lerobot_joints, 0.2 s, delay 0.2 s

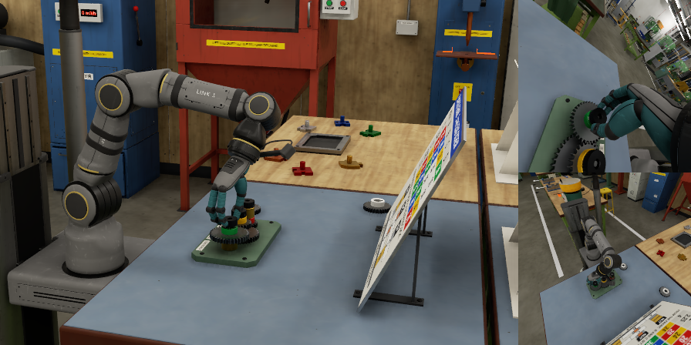R joints 11 13 6 86 -34 96 114, 424 -137 75, 1 1 -100, -47 -88 -2, 25, tips 11 20 104, 20 58 105, 5 58 105. Torso joints 358. Base. Camera 818 -1370 558, -25 92 -29, 96 27 1
{"j1.pos": 11.2, "j2.pos": 12.6, "j3.pos": 6.5, "j4.pos": 85.9, "j5.pos": -34.4, "j6.pos": 96.1, "j7.pos": 114.1, "grip.pos": 31, "thumb_x.pos": 11.5, "thumb_y.pos": 20.4, "thumb_z.pos": 104.1, "index_x.pos": 20.4, "index_y.pos": 58.4, "index_z.pos": 105.1, "middle_x.pos": 5.3, "middle_y.pos": 57.8, "middle_z.pos": 104.6, "t1.pos": 357.9, "forward.pos": 0.0, "left.pos": 0.0, "turn_left.pos": 0.0}

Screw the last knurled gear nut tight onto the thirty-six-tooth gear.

{"j1.pos": 13.0, "j2.pos": -2.0, "j3.pos": 6.8, "j4.pos": 103.5, "j5.pos": -37.3, "j6.pos": 71.7, "j7.pos": 85.5, "grip.pos": 38, "thumb_x.pos": 13.0, "thumb_y.pos": 18.7, "thumb_z.pos": 104.3, "index_x.pos": 20.9, "index_y.pos": 61.9, "index_z.pos": 105.0, "middle_x.pos": 5.3, "middle_y.pos": 60.8, "middle_z.pos": 104.6, "t1.pos": 358.0, "forward.pos": 0.1, "left.pos": -0.2, "turn_left.pos": 0.0}
